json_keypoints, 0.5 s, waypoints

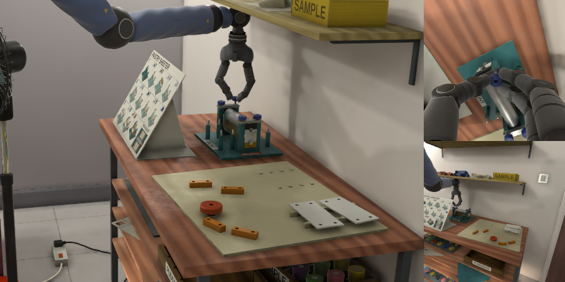R 981 -462 913, 0 0 -100, 36 -93 0, 13, tips 0 -18 176, 15 17 178, -15 17 178. Base. Camera -1008 -1558 1464, 82 49 -30, 52 -85 4
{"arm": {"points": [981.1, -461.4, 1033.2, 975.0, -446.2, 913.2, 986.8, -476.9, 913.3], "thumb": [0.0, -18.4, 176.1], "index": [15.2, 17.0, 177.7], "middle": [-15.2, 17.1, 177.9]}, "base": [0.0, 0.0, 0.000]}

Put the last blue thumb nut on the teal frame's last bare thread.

{"arm": {"points": [986.4, -458.9, 1028.9, 982.9, -449.5, 908.9, 990.1, -468.7, 909.0], "thumb": [0.0, -9.8, 172.9], "index": [15.2, 11.4, 175.3], "middle": [-15.2, 9.5, 175.5]}}
